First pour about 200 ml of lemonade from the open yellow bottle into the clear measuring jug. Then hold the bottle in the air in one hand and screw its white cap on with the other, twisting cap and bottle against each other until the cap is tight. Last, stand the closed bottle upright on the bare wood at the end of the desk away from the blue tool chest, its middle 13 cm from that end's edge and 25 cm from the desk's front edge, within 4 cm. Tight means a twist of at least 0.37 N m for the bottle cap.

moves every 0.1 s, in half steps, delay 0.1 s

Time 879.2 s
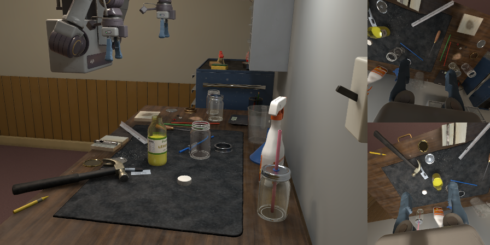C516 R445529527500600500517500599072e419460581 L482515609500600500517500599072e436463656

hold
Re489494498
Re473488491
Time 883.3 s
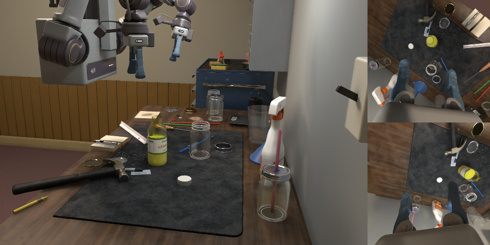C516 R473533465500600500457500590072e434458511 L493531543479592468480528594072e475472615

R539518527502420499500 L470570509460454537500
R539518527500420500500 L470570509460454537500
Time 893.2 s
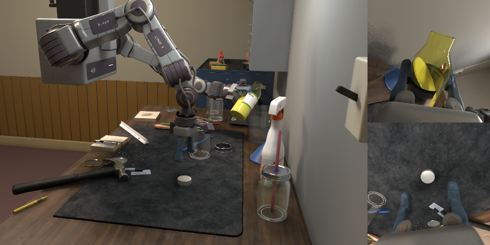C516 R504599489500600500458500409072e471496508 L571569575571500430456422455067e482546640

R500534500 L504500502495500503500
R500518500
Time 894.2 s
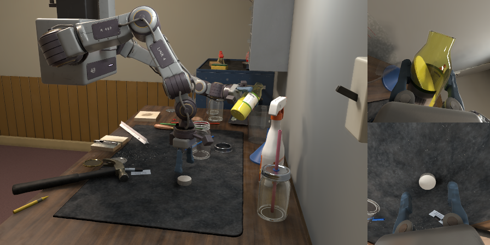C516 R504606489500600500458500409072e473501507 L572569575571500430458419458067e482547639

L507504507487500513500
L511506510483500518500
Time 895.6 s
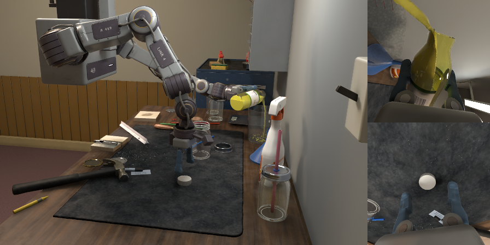C516 R504606489500600500458500409072e473501507 L574570577571500429495400496067e481550638

L501498502493500507500
L501498502493500507500
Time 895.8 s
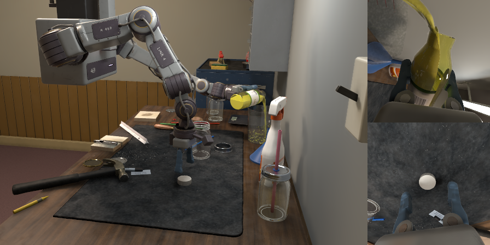C516 R504606489500600500458500409072e473501507 L574570577571500429499400498067e481550638

L502498499493500507500
L502496499494500506500
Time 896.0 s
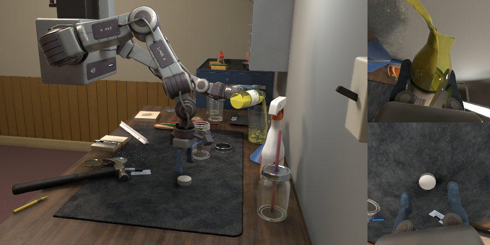C516 R504606489500600500458500409072e473501507 L574570577571500430500400500067e481550638

L503498501494500506500
L501498502494500506500
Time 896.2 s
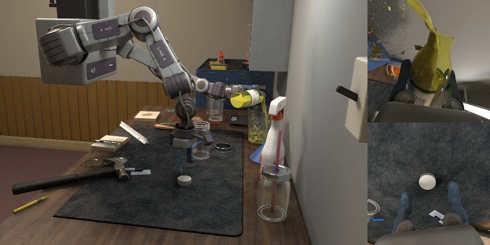C516 R504606489500600500458500409072e473501507 L574569577571500429502400502067e481550638

L501498502494500506500
L501498502494500506500
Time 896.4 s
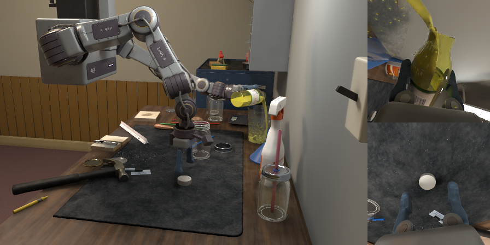C516 R504606489500600500458500409072e473501507 L574569577571500429504400504067e481550638

L501496502494500506500
L501496502494500506500
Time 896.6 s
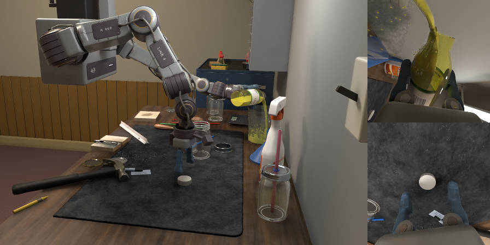C516 R504606489500600500458500409072e473501507 L574569577571500429505400505067e481550638

L501494502494500506500
L503494501494500506500
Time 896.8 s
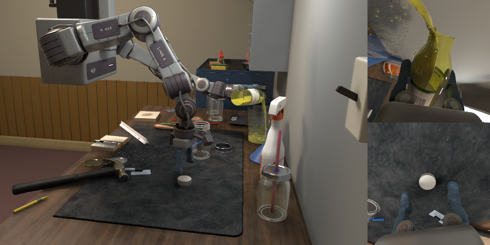C516 R504606489500600500458500409072e473501507 L574569578571500429507400507067e481550638

L503496501495500503500
hold
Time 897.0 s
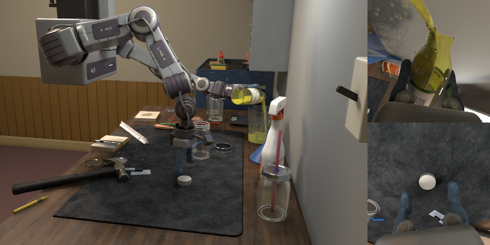C516 R504606489500600500458500409072e473501507 L574568578571500429509401509067e481550638

L499502498502500496500
L496506498510500489500
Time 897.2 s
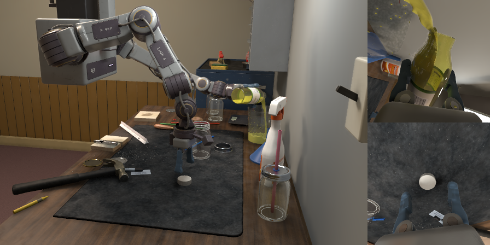C516 R504606489500600500458500409072e473501507 L574568578571500429509401510067e481550638

L496508498519500481500
L495508496526500474500
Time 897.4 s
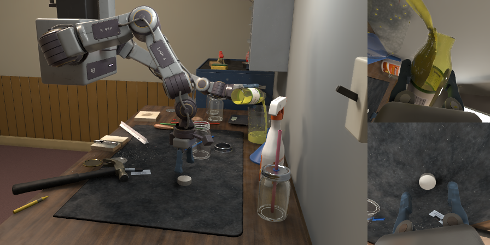C516 R504606489500600500458500409072e473501507 L574569577571500429506400506067e481550638

L498506497532500468500
L498504497533500467500
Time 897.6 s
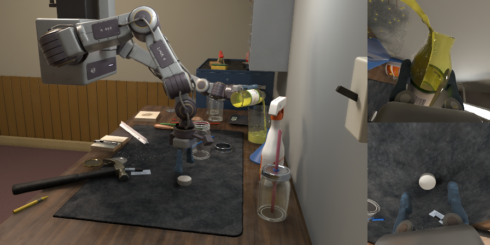C516 R504606489500600500458500409072e473501507 L574570577571500429498400498067e481550638

L499504498535500466500
L500502500535500466500
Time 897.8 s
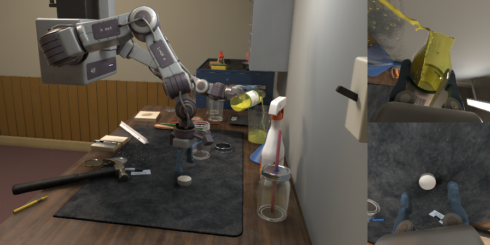C516 R504606489500600500458500409072e473501507 L574570577571500429490401490067e481549638

L500500500534500464500
L500498500532500465500
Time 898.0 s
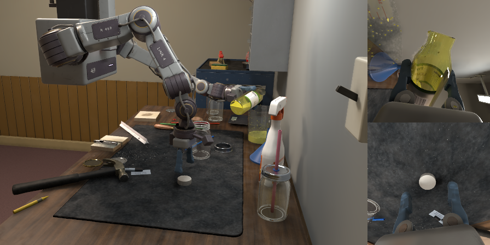C516 R504606489500600500458500409072e473501507 L574570577571500429480404479067e481549638

L493492493532500465500
L487488487533500467500
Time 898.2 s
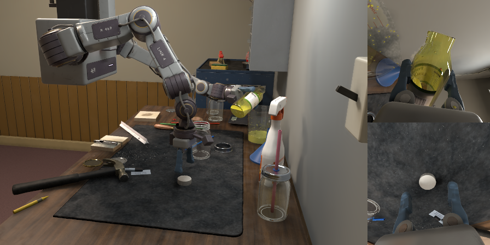C516 R504606489500600500458500409072e473501507 L573570577571500429470410470067e482548638

L482486483532500468500e498490515
L483486485528500470500e497494514
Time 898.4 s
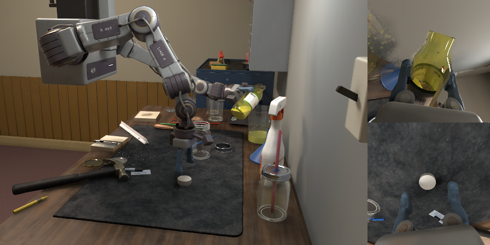C516 R504606489500600500458500409072e473501507 L572569576571500430459419459067e482546640

L487488487523500476500
L492490491517500482500
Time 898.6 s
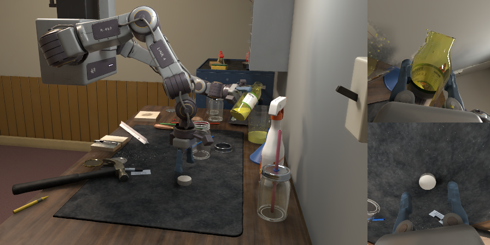C516 R504606489500600500458500409072e473501507 L571568574571500430454425453067e482546640

L496494493
L498496497504500495500
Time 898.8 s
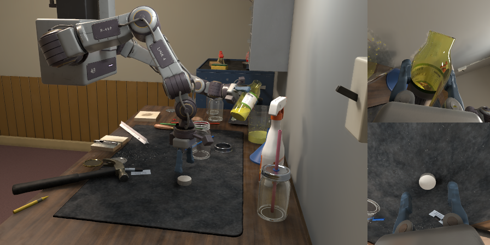C516 R504606489500600500458500409072e473501507 L570567573571500430449432448067e482546641

hold
hold
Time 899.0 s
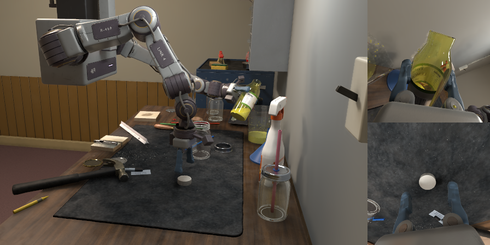C516 R504606489500600500458500409072e473501507 L570567573571500430448433447067e482546641

hold
hold
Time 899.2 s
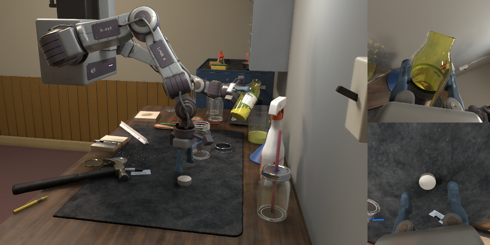C516 R504606489500600500458500409072e473501507 L570567573571500430448433447067e482546641

hold
hold
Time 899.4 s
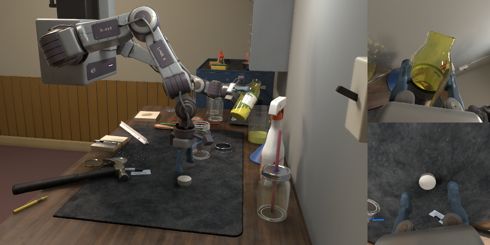C516 R504606489500600500458500409072e473501507 L570567573571500430448433447067e482546641

hold
hold
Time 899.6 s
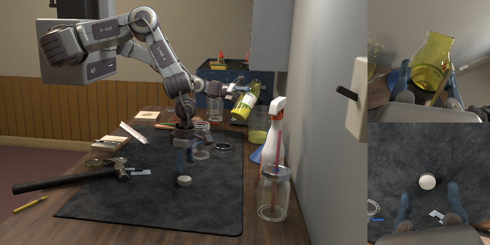C516 R504606489500600500458500409072e473501507 L570567573571500430448433447067e482546641

hold
hold
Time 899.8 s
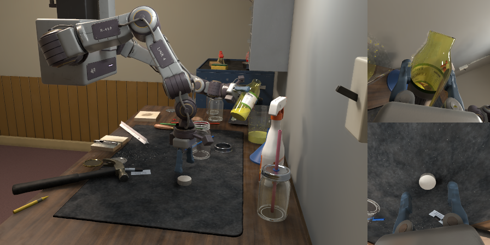C516 R504606489500600500458500409072e473501507 L570567573571500430448433447067e482546641

hold
hold
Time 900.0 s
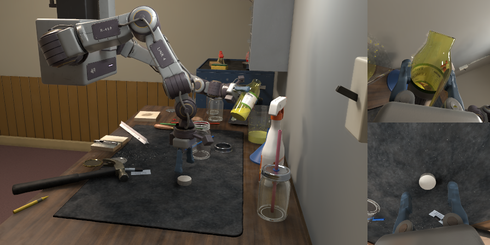C516 R504606489500600500458500409072e473501507 L570567573571500430448433447067e482546641

hold
hold
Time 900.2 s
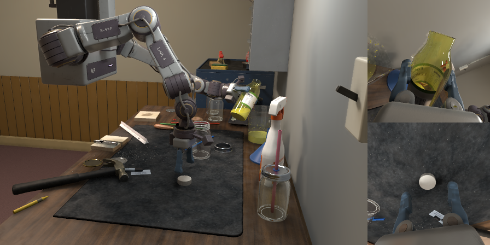C516 R504606489500600500458500409072e473501507 L570567573571500430448433447067e482546641

hold
R500502500500500500488 L500500500502500499500
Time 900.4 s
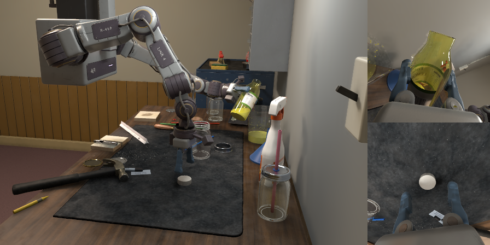C516 R504606489500600500458500409072e473501507 L570567573571500430448433447067e482546641

R501508502 L499498498503500498500
R500516504 L496494498507500493500
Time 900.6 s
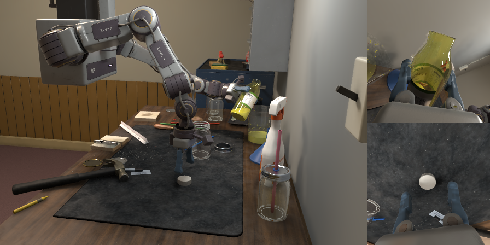C516 R504607489500600500458500409072e473502507 L570567573571500430448433447067e482545641

R500530504 L494490494513500487500
R500544504500500500494 L492484491520500480500
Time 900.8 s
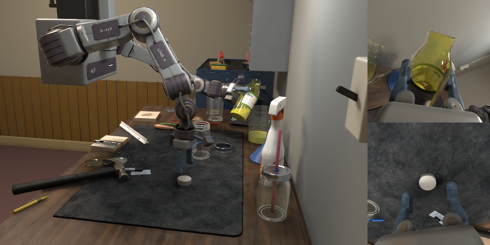C516 R504608489500600500458500409064e474502507 L570567573571500430447435446067e482545641

R500550504 L489480490526500474500
R500548504 L487476487530502469500
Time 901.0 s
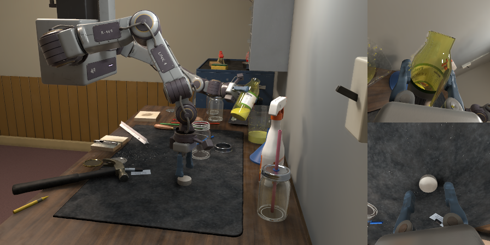C516 R504611489500600500458500409058e474505506 L569565572571500430444441443067e482544642

R499536503 L483474485532502468500
R500524500500500500460 L481474481531502466500
